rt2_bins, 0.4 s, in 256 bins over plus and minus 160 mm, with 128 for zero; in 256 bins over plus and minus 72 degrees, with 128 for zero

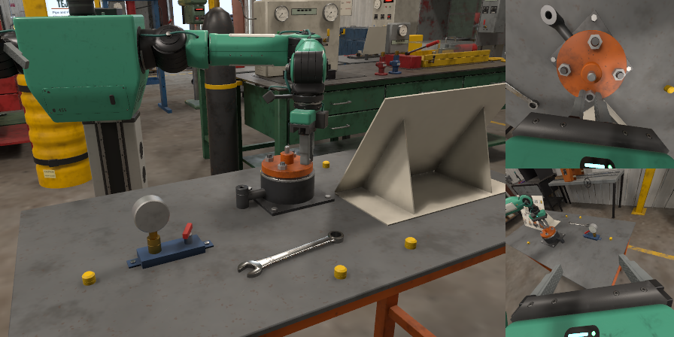R 445 -81 336, 47 70 -53, 82 -58 -4, 110. L 472 582 106, 1 0 -100, -86 50 -1, 18. Base. Camera 1394 374 426, -94 8 -35, 9 100 -2

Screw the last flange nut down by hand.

0 128 128 128 128 128 128 0 128 128 128 129 128 48 225 128 128 128
